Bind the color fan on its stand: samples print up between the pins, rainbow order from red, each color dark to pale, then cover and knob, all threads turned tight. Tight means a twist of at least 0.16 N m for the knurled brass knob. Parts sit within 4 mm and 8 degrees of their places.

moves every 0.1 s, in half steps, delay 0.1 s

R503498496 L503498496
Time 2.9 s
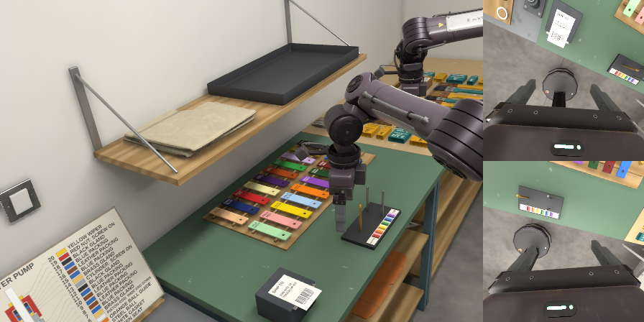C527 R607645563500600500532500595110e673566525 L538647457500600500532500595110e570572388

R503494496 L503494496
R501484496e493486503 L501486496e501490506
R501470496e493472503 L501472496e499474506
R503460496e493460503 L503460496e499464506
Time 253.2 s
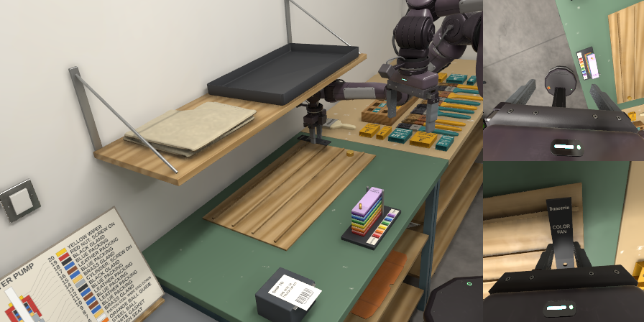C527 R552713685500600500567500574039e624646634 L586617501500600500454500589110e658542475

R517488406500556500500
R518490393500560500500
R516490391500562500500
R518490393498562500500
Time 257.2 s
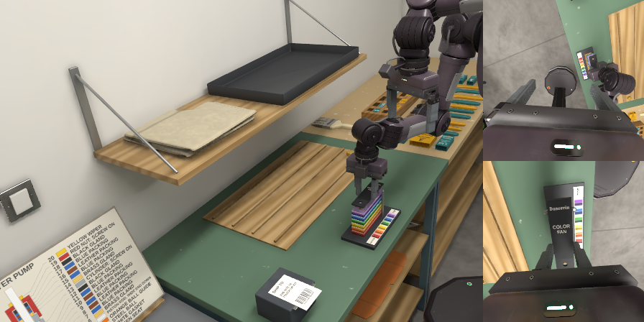C527 R571695543500600500579500439039e639661596 L587617501500600500454500589110e658542476

R502510498
R504508501
R504510501
R502510500
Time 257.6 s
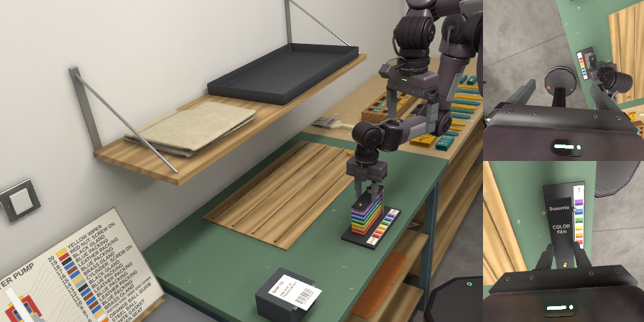C527 R571697543500600500579500439039e640662596 L587617501500600500454500589110e658542476

R502510500
R502510500
R502498500500500500500
hold
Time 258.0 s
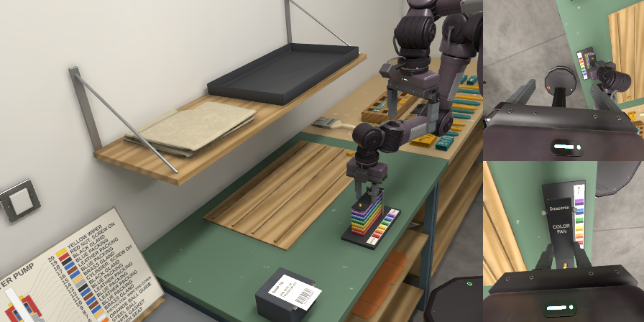C527 R571698543499600499579500439039e641662596 L587617501500600500454500589110e658542476

hold
hold
hold
hold
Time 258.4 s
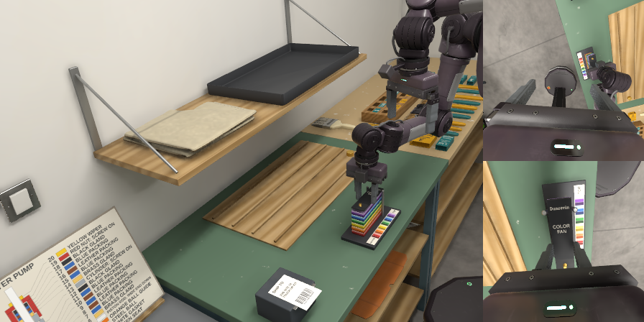C527 R571698543500600499579500439039e641662596 L586617501500600500454500589110e658542476

R502498500502500500500
R502498500
R502500500
R504504501
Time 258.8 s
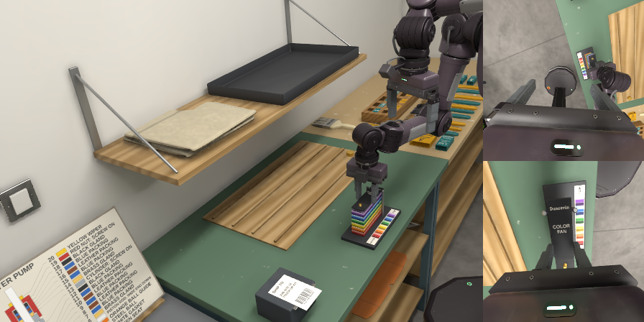C527 R571698543500600500579501439039e640662596 L586617501500600500454500589110e658542476

hold
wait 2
R502500500
R500502500
hold
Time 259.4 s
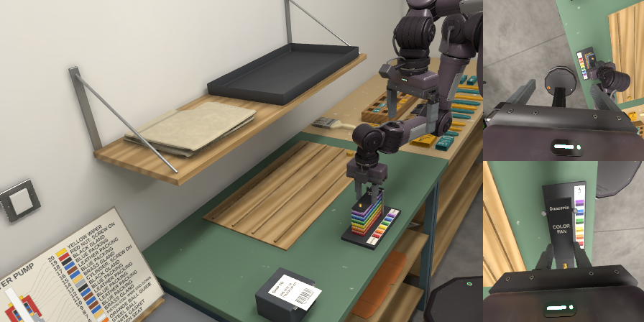C527 R571699543500600501579501439039e640662596 L587617501500600500454500589110e658542476

hold
R502500498
hold
R502500500498500500510
R502500500498500500505
hold
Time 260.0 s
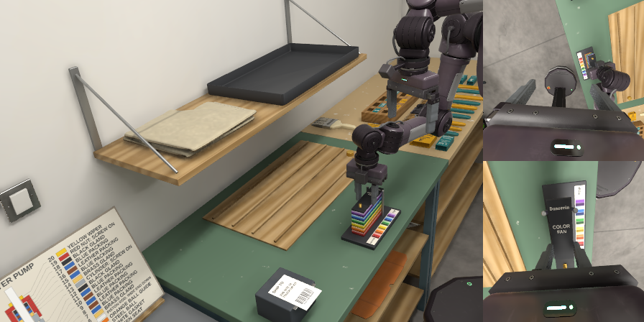C527 R571699543500600500579500439039e641662596 L587617501500600500454500589110e658542476

R502500500500500502500
R502494500
R502476500
R497462504
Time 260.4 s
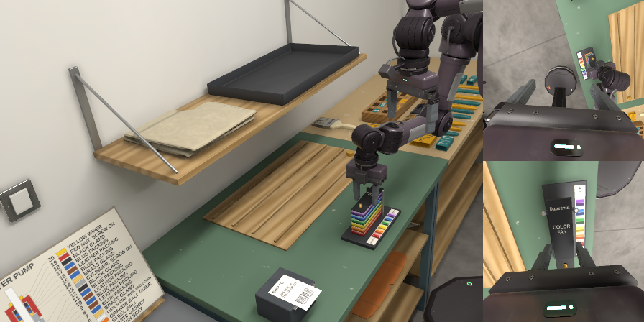C527 R571699543500600500579500439044e641662596 L586617501500600500454500589110e658542476

R480470516
R463486533
R445494550500502500500
R440500565
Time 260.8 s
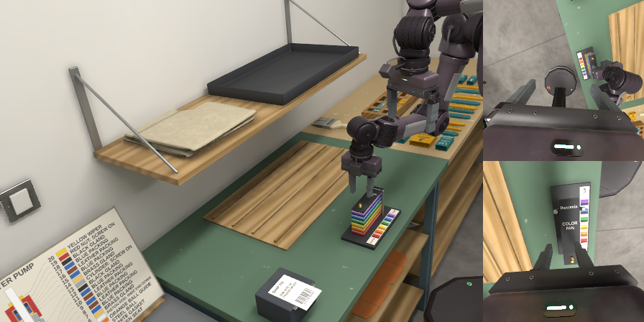C527 R566693547500600500579500439044e637661596 L587617501500600500454500589110e658542476

R466506579500506500500
R496510591500510500500
R517512606500512500500
R530514614502514502500
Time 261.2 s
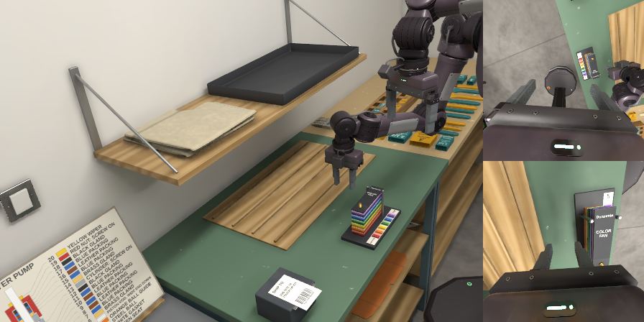C527 R558695564500600500576500435044e638661600 L586617501500600500454500589110e658542476

R533518619502516502500
R533518619500516500500
R531518617500516498500
R531518617502516498500e542502506
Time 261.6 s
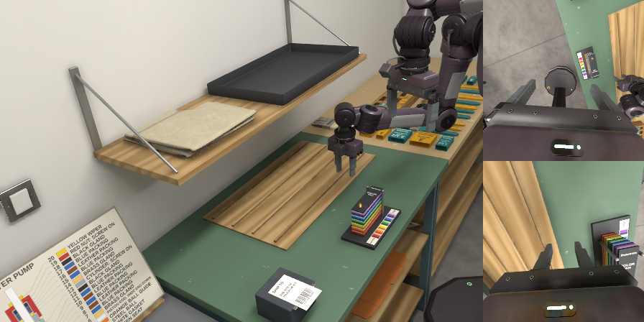C527 R564699590499600499568500427044e650663608 L587617501500600500454500589110e658542476

R531518617502516500500e537502499
R533518617500516500500
R533518619500516500500
R531518619502516500500
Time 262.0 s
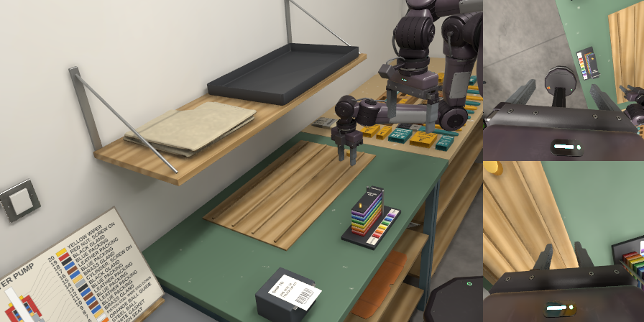C527 R571703616500600499559500419044e659664608 L586617501500600500454500589110e658542476

R531518619502516500500
R531518617502516500500
R530518614502516500500
R529516610500514500500
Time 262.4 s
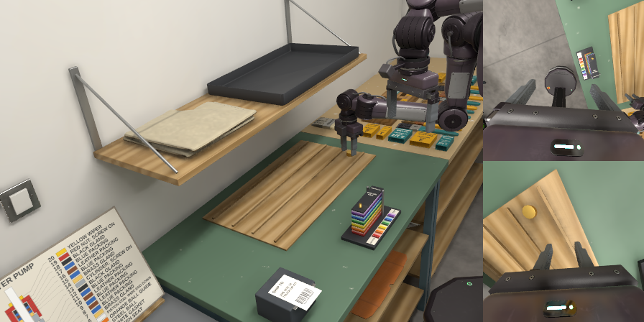C527 R578708643500600500548500412044e659664607 L586617501500600500454500589110e658542476

R525512589500512500500
R518506563502508500500
R510502533502504500500
hold
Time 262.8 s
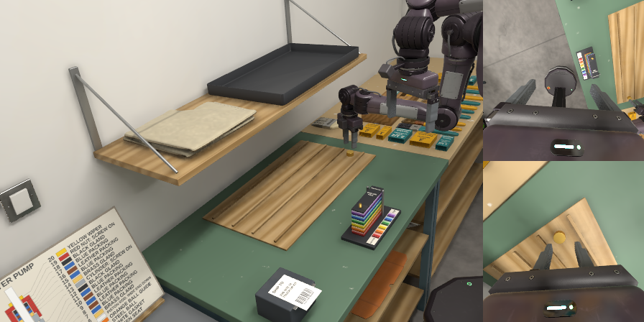C527 R583711663500600499540500408044e654663609 L586617501500600500454500589110e658542476

hold
hold
hold
R502498500
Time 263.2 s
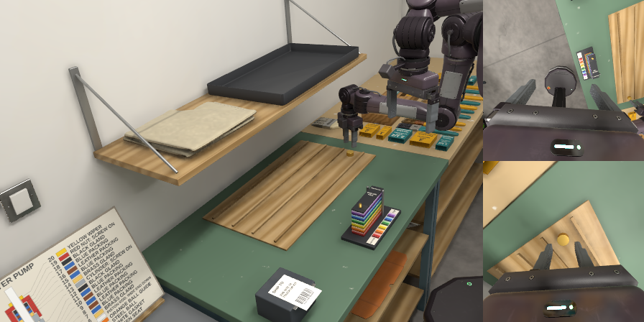C527 R583711664500600500540500408044e654663609 L587617501500600500454500589110e658542476

R502512500
R500534500
R500546498
R500546498
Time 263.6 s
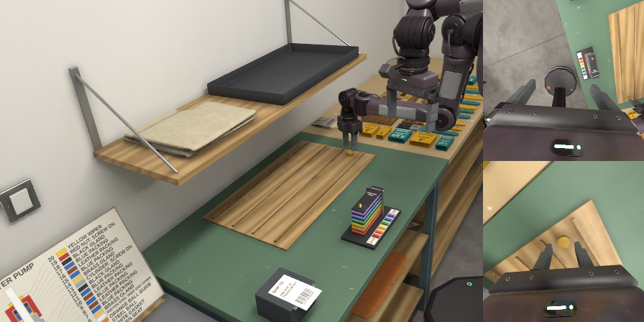C527 R583716664500600500540500408044e653663608 L587617501500600500454500589110e658542476

R502534498
R502514498
hold
hold
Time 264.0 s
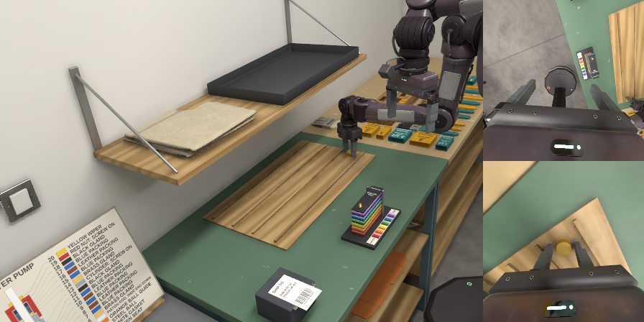C527 R583722664500600500540500408044e651663606 L586617501500600500454500589110e658542476

hold
R502498498500500500460
R502498498500500500460
R504498501500500500460
hold
R502498498500500500464
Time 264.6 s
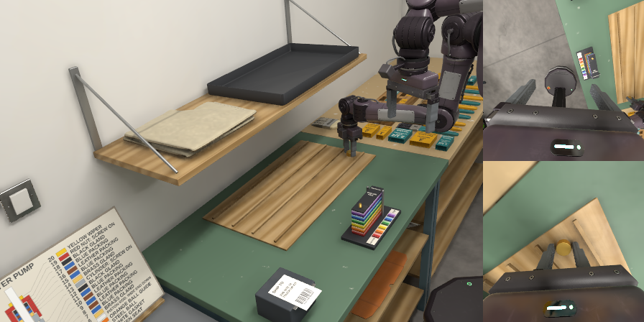C527 R583722664500600500540500408030e651663606 L586617501500600500454500589110e658542476

hold
R502494498
R502472498
R501450496
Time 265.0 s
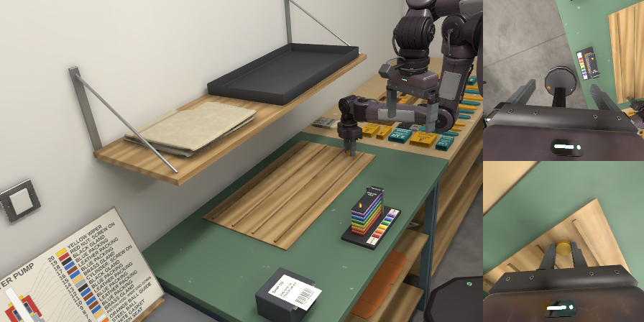C527 R583721664500600500540500408029e651663607 L586617501500600500454500589110e658542476

R500446482500490500500
R497454463500480500500
R493462431500464500500
R491466404500450500500
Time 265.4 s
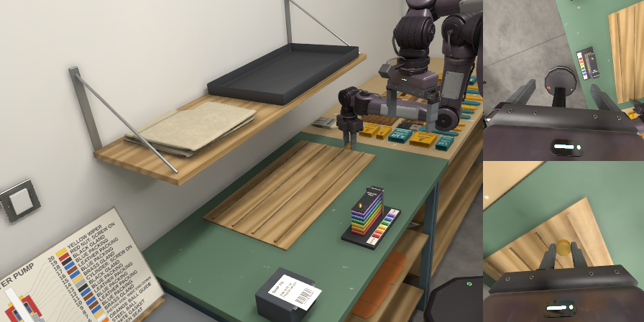C527 R582711658500600500549500413029e655664608 L587617501500600500454500589110e658542476

R487466391500444500500
R486466387498442500500e522500482
R486466387498440500500
R486464387500440500500
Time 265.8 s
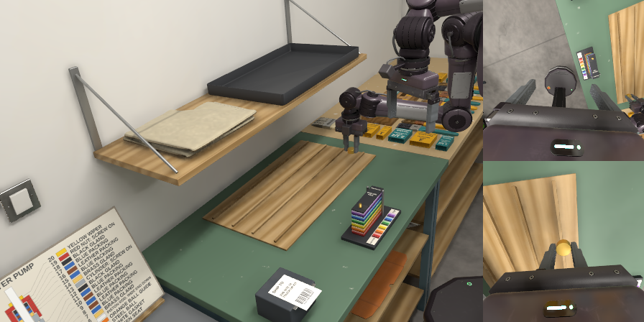C527 R579704634500600500581500442029e662664605 L587617501500600500454500589110e658542476

R486464387500440500500
R486464387498440502500
R486464387498440502500
R485466385500440500500
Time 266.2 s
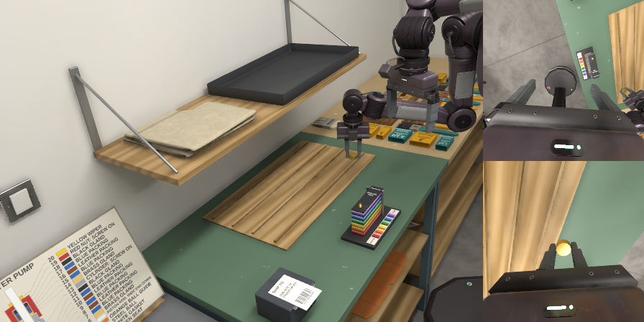C527 R575696609500600500599500484029e664664604 L586617501500600500454500589110e658542476

R485474385500440500500
R486480387498440500500
R486488387498440500500
R486494387500440500500
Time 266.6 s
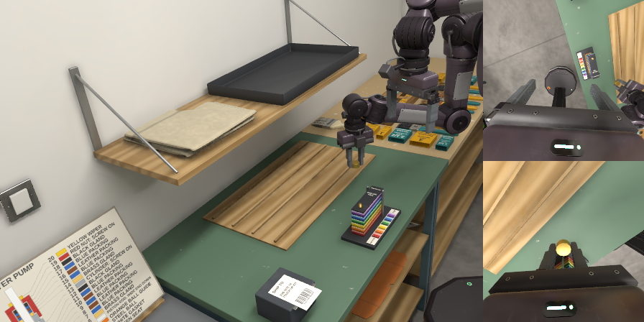C527 R571691584500600500595500530029e658664602 L586617501500600500454500589110e658542476

R486498387500440500500
R486498387498440500500
R487498385498440500500
R488498387498442502500
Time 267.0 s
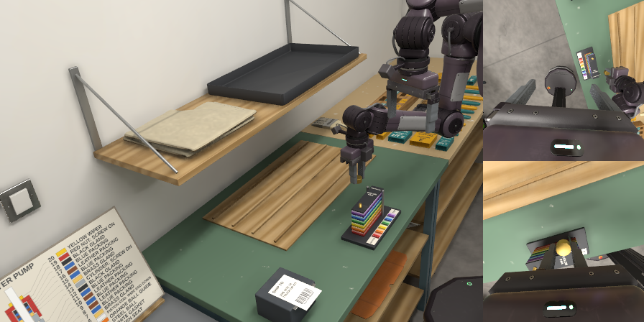C527 R568691559500600500572499570029e649663595 L586617501500600500454500589110e658542476

R488498396500446502500
R490498408500452500500
R492502437498466500500
R497508465498480500500
